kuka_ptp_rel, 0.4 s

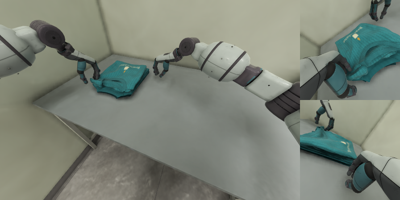R joints 111 37 -70 87 86 -54 -9, 880 -35 850, 6 16 -98, 58 80 17, 14, tips 22 40 153, 29 75 154, 6 75 154. L joints 123 67 -80 101 83 -72 15, 760 379 879, -19 8 -98, -92 33 21, 54, tips 21 -21 153, 30 -95 155, 6 -96 154. Torso joints 273. Base. Head 2 46. Camera 260 3 1223, 70 3 -72, 4 -100 0

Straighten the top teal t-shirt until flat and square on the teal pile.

R: PTP_REL {A1 0.49, A2 -0.10, A3 -0.13, A4 0.30, A5 -0.11, A6 -0.89, A7 0.76}
R: GRIP(15.3)
R: SET_thumb({thumb_x -0.9, thumb_y -1.0, thumb_z 0.0})
R: SET_index({index_x 1.2, index_y 0.5, index_z 0.1})
L: PTP_REL {A1 0.11, A2 0.16, A3 0.35, A4 -0.05, A5 0.58, A6 -0.03, A7 -0.16}
L: GRIP(48.5)
L: SET_thumb({thumb_x 0.0, thumb_y -3.5, thumb_z 0.0})
L: SET_index({index_x -1.1, index_y 3.7, index_z 0.1})
L: SET_middle({middle_x 0.0, middle_y 4.1, middle_z 0.0})
